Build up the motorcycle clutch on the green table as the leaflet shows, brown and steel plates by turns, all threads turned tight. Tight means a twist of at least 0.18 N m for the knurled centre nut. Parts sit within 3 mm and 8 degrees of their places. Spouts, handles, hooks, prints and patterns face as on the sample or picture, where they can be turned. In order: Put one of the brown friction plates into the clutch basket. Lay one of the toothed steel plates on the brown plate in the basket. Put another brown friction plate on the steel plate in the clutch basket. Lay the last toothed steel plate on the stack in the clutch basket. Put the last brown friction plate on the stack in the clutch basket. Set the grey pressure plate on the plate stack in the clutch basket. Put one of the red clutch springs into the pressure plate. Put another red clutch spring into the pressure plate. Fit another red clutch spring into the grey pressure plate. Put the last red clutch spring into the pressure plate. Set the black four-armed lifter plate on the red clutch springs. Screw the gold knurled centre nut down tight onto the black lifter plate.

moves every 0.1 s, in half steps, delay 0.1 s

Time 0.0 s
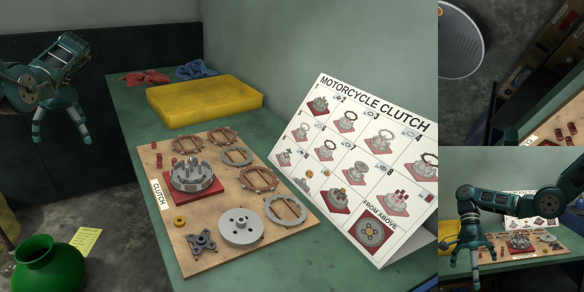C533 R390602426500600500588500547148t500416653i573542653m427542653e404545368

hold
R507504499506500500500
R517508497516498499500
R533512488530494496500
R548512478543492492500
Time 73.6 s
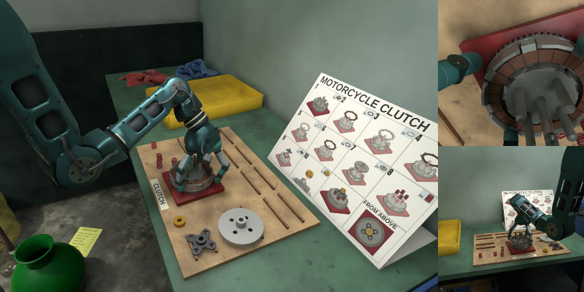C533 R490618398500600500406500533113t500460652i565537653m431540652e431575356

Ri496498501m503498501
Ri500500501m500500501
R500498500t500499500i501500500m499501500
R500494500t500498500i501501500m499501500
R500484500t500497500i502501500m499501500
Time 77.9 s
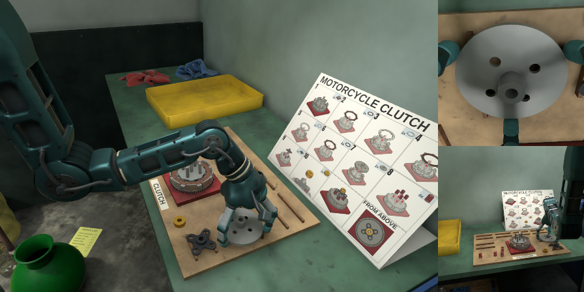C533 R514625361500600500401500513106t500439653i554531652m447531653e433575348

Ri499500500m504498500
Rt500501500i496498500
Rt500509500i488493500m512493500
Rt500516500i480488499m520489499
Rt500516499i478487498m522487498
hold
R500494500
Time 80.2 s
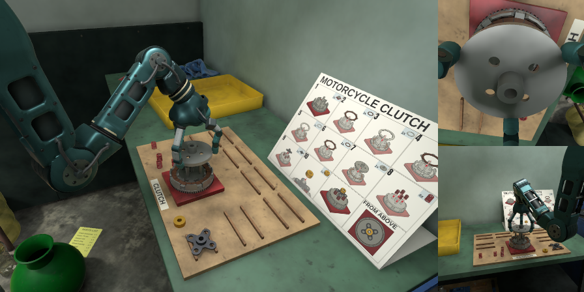C533 R482601402501600500401501488102t500440653i551530652m449529653e429575354

R497510503
R500502500502500501500
hold
hold
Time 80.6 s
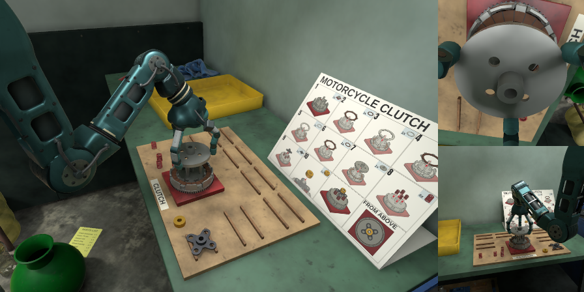C533 R482602402501600500401501487102t500440653i551530652m449529653e428575353

R500508500
R498518499499500502500
R500524497
R501524498
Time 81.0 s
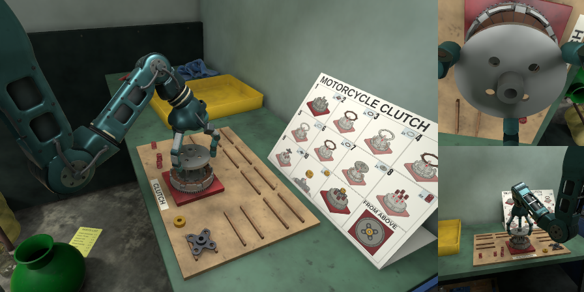C533 R481605402500600500401500487102t500440653i551530652m449529653e428576352

R500526500
R500526500i478488498m522489498
R500524500i478488498m522489498
R500524500i478488498m522489498
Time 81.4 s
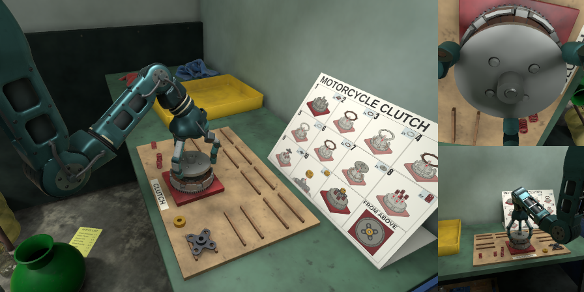C533 R482610402500600500401500487102t500440653i551530652m449529653e426576351

R500522500i478489498m522489498
R500516500i478489498m522489498
R500508500i478489498m522489498
Ri478489498m522489498
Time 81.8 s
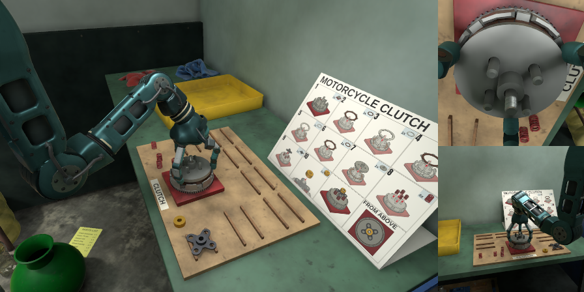C533 R482614402500600500401500487102t500440653i551530652m449529653e426576350

R500500500i478489498m522489498
Ri478489498m522489498
Rt500511500i483491499m516492499
Rt500504500i494497500m506497500
R500498500t500499500i501500500m499500500
Rt500499500i501501500m499501500
R500494500t500498500i501501500m499501500
R500480500t500498500i502501500m498501500
R500464500t500496500i504502500m496502500
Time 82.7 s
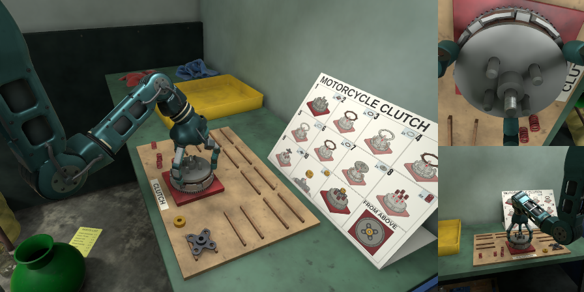C533 R481613402500600500401500487107t500438653i553531652m447531653e426576350

R500446500t500497500i503502500
R500434500
R500442500
R500460500
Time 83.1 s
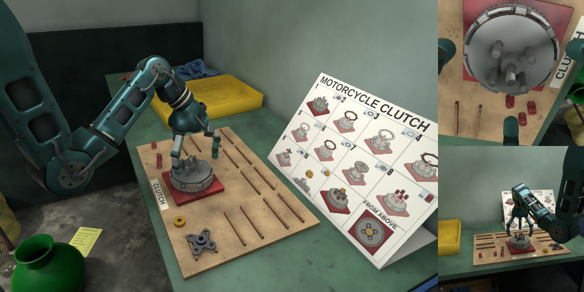C533 R482601402500600500401500487113t500435653i556532652m444532653e429575354

R500478500
hold
hold
hold
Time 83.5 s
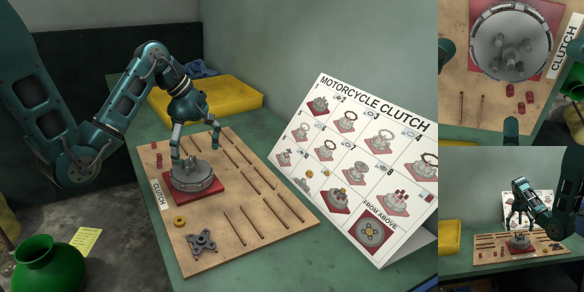C533 R481597402500600500401500487114t500435653i556533652m444532653e430575356

R489502512t500508500i495497500m505497500
R476502530500498500500t500514500i490494500m509495500
R459502552500496500500i489494500m510494500
R445504569500496500500i489494500m510494500
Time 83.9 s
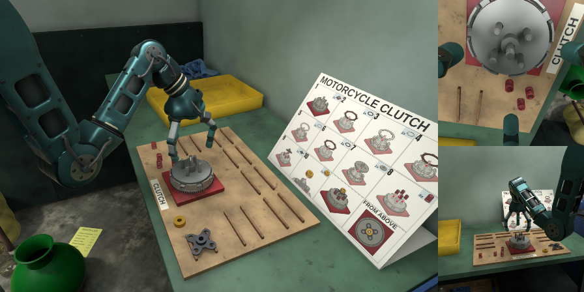C533 R477598408500600500401500486094t500446653i548528652m451528653e430575358

R434506581500494500500i489494500m510494500
R430506585500494500500t500503500i490494500m510494500
R429510587502494501500t500505500i490494500m510494500
R430516585502494501500t500510500i490494500m511494500
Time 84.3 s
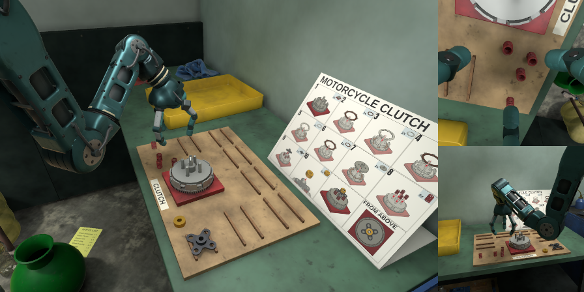C533 R462599425500600500402500482072t500451653i536521652m463521653e429573367

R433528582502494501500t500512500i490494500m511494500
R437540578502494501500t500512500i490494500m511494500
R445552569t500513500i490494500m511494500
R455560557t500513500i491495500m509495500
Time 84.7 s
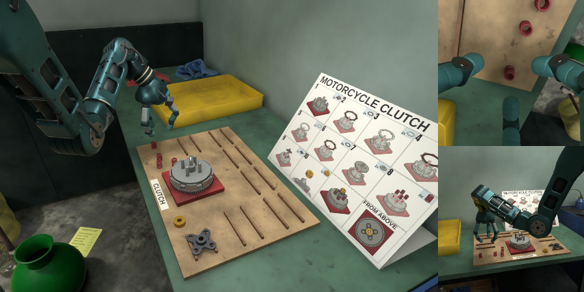C533 R449608442500600499402500478043t500466653i524514653m476514653e426570376

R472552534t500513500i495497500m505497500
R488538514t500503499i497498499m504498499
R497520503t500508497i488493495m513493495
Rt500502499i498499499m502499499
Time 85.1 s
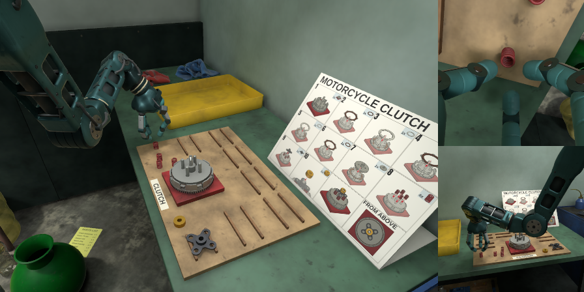C533 R445616447500600500402500478024t500477652i517510651m484509652e424570378

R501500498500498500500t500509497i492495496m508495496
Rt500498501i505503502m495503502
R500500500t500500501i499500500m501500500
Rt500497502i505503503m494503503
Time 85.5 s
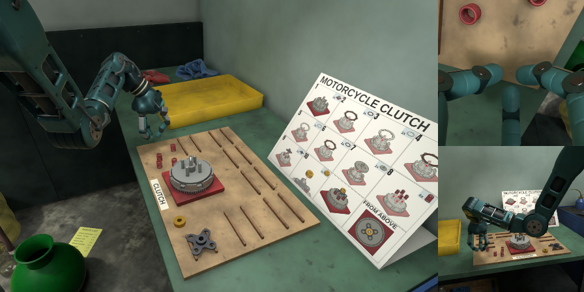C533 R445616447500600500403500477019t500480651i515508651m486508651e424570378

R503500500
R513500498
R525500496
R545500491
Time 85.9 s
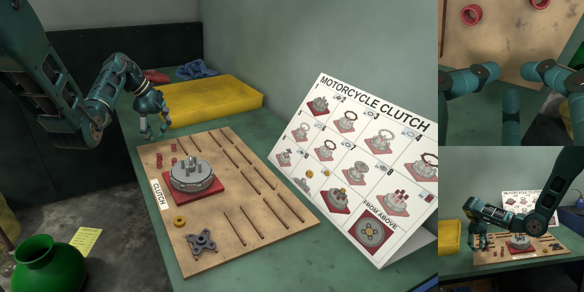C533 R448616446500600500403500477024t500479652i517510652m483510653e425570378

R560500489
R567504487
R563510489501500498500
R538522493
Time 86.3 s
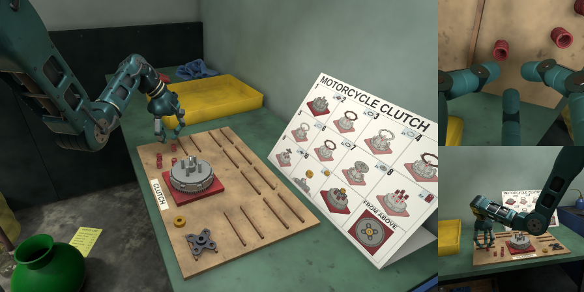C533 R461617444500600500403500477024t500479652i517510652m482510653e430570376

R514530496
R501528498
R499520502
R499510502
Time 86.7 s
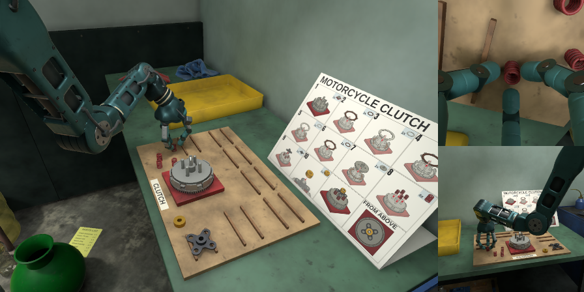C533 R462623444500600500403500477024t500479652i517510652m482510653e430570376

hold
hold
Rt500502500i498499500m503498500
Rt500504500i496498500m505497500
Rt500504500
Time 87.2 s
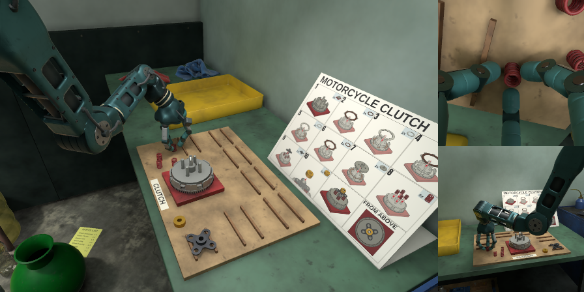C533 R462623444500600500403500477020t500481652i516509652m485509653e430570376

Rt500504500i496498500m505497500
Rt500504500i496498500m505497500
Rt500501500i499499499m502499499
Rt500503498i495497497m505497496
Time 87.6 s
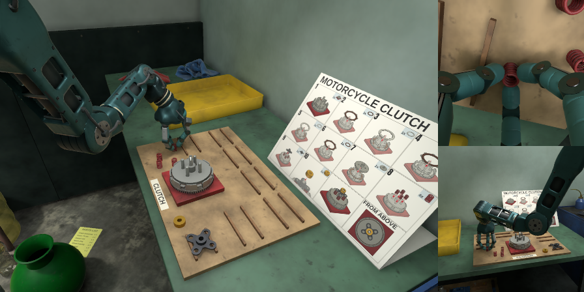C533 R462623444500600500403500477014t500484653i514508653m488507654e430570376

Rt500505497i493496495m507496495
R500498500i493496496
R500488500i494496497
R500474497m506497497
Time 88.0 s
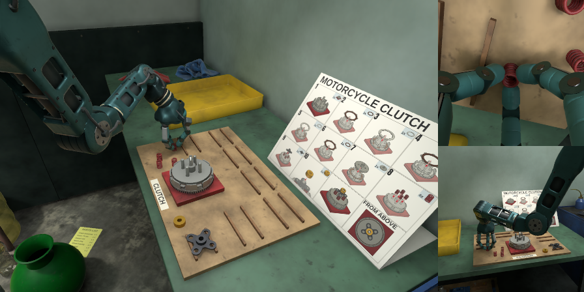C533 R462622444500600500403500477013t500484652i513507652m489507652e430570376

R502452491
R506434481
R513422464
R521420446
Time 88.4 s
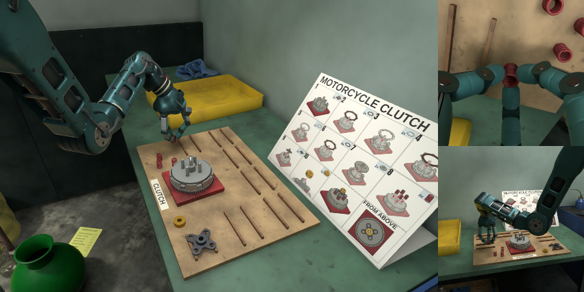C533 R464609440500600501403501477013t500484652i513507652m489507652e430571374

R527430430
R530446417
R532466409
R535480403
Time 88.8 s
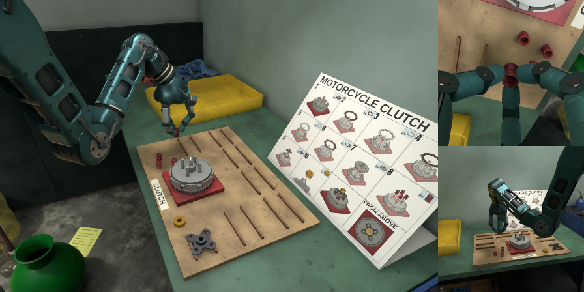C533 R470597423500600501403500477013t500484652i513507652m489507652e431573366

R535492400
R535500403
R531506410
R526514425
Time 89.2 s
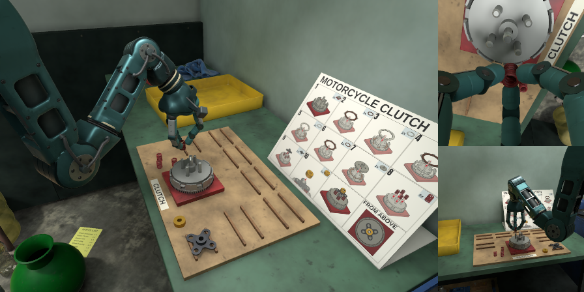C533 R477597402500600501403500477013t500484652i513507652m489507652e428575353

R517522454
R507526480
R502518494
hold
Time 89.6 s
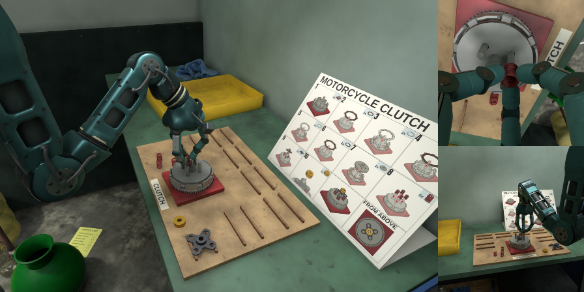C533 R479601396500600500403500477013t500484652i513507652m489507652e425576348

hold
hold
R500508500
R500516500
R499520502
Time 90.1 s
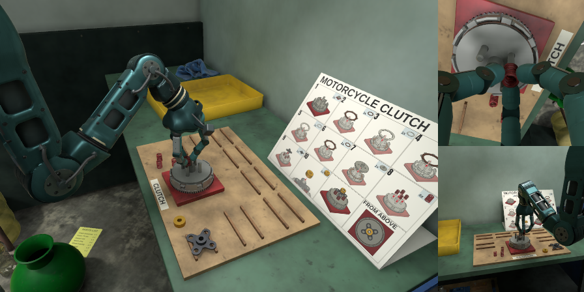C533 R480602396500600500403500477013t500484652i513507652m489507652e424576347

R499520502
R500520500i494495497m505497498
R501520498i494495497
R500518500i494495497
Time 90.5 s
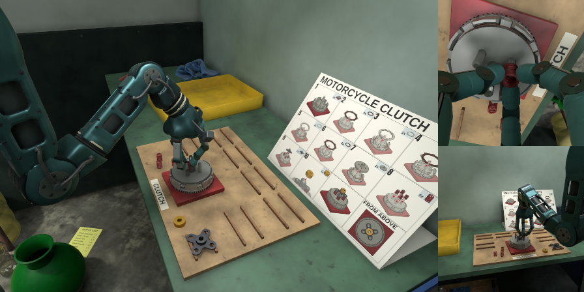C533 R479607396500600500403500477013t500484652i513507652m488507652e423576346

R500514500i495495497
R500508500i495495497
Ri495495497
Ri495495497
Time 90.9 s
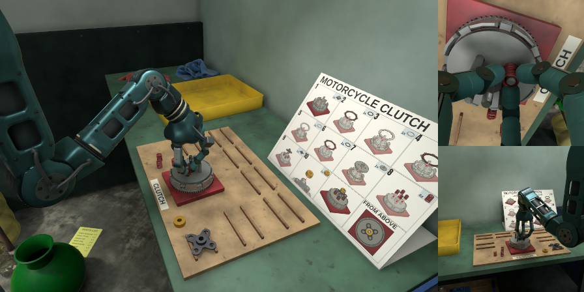C533 R479609396500600500403500477013t500484652i513507652m488507652e422576345

Ri495495497
Rt500504499i496496498m504497498
Rt500501499i499499499m501499499
R500498500t500499500i501500500m499500500
R500496500t500499500i501501500m499501500
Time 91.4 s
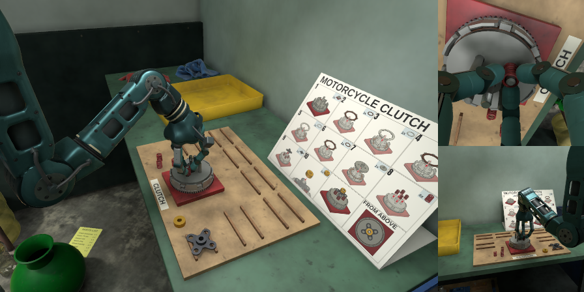C533 R479609396500600500403500477014t500484652i513508652m488507652e422576345

R500494500t500498500i501501500m498501500
R500486500t500497500i502501500m498501500
R497474503t500497500i503501500m497502500
R490458515500502500500m496502500
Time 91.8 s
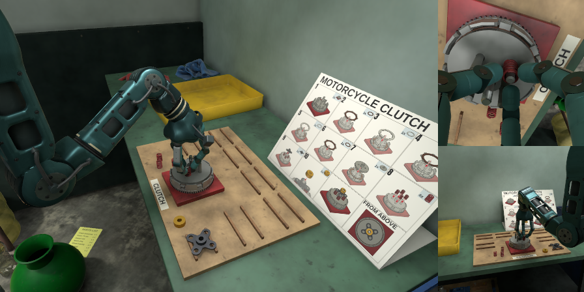C533 R479607396500600500403500477019t500481652i515509652m486508653e423576346

R476452530500504500500i502501500
R457468555499506502500
R442490575499508502500
R436504582500510500500
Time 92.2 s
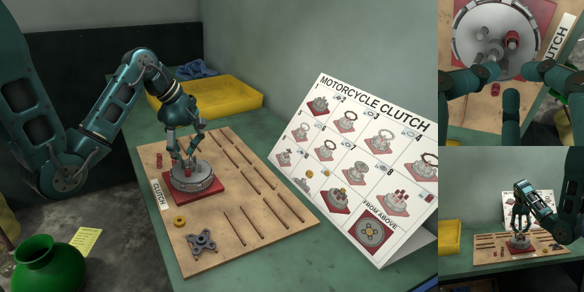C533 R473599404500600500402500481024t500479652i517510652m483510653e427576353

R436510582500512500500
R440524578502510501500
R444540573502510501500i501500500
R454556558500508503500
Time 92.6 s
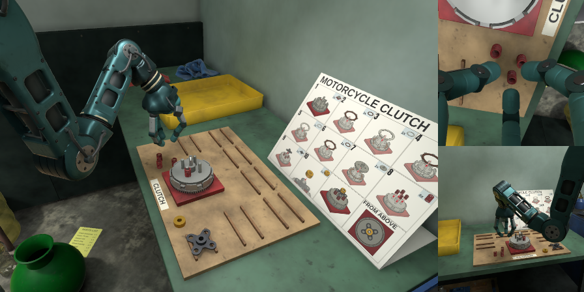C533 R458604423501600500401501489024t500479652i518510652m482510653e427574363

R466562545502508501500
R480552525
R491536511
R497518500
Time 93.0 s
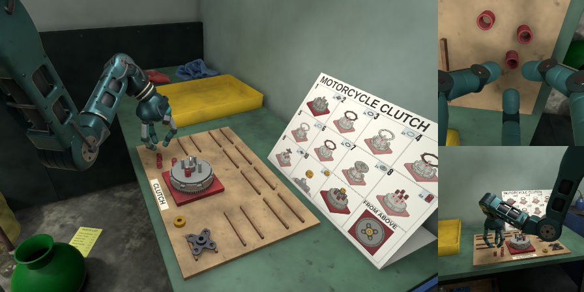C533 R453615429500600500400500493025t500479652i518510652m482510653e426574365

R500506500
hold
hold
R500510500
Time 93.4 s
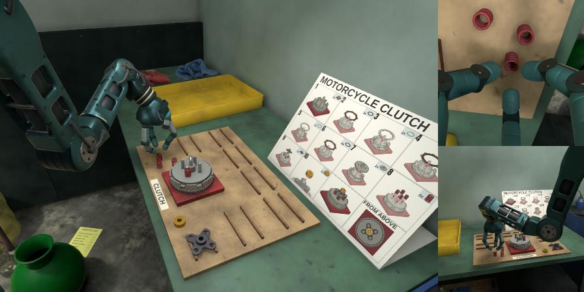C533 R453616430500600501400500493025t500479652i518510652m482510653e426574365

R500520497
R500526497
R500524500
R500520500
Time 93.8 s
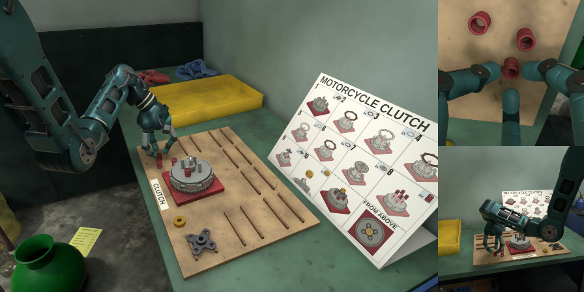C533 R453621429500600500400500493025t500479652i518510652m482510653e425574364

R500516500
R500510500
hold
hold
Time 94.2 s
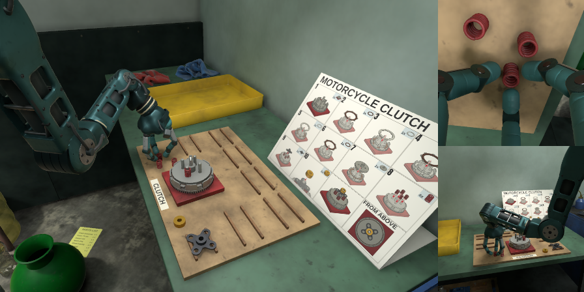C533 R453623429500600501400500493025t500479652i518510652m482510653e425574363

hold
Rt500504500i496498500m504497500
R500500500497500500500
Rt500504500i496498500m505497500
R502498501500500500500t500504500i496498500m505497500
Rt500504500i496498500m505497500
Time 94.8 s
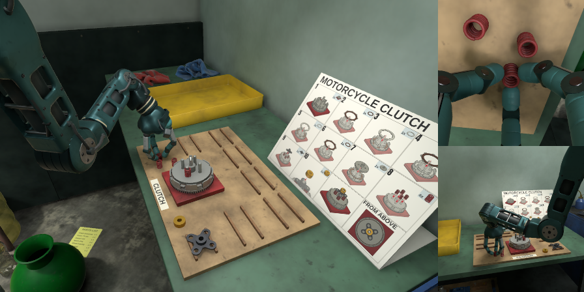C533 R453623429500600500400500493015t500484652i514508653m487508653e426574364

R500500500t500501500i499499500m502499499
Rt500503498i495497497m506497496
Rt500505497i493496496m508495495
R500492500i493496496
